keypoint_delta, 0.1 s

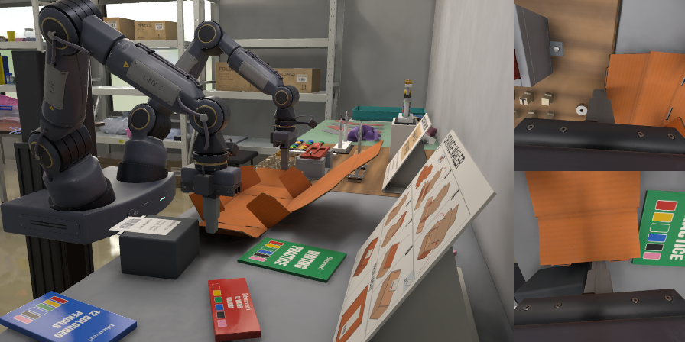R -89 316 829, -1 100 0, 95 0 -32, 0. L 91 317 1358, 0 100 1, -32 1 -95, 0. Base. Camera 1195, 0 24 97, 100 -1 0

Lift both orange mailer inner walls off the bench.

R507467519496499502505499500 L494467481499499498499499498 B500500500
